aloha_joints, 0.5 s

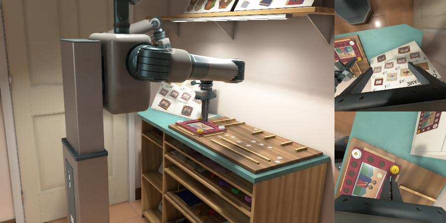R joints 83 -7 -97 70 -94 82 -27, 595 161 48, 0 -1 -100, 97 25 0, 3. L joints 107 78 -85 117 93 -95 39, 524 465 313, 30 0 -95, 1 100 0, 128. Torso joints 755. Base. Camera -429 -1198 524, 48 84 -25, 87 -50 2
[1.875, 1.356, -1.477, 2.041, 1.616, -1.653, 0.680, 1.00, 1.455, -0.116, -1.693, 1.221, -1.644, 1.433, -0.476, 0.02, 0.755, 0.000, 0.000, 0.000]

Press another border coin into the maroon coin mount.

[1.878, 1.357, -1.475, 2.045, 1.617, -1.656, 0.683, 1.00, 1.504, 0.088, -1.677, 1.485, -1.631, 1.459, -0.356, 0.24, 0.755, 0.000, 0.000, 0.000]
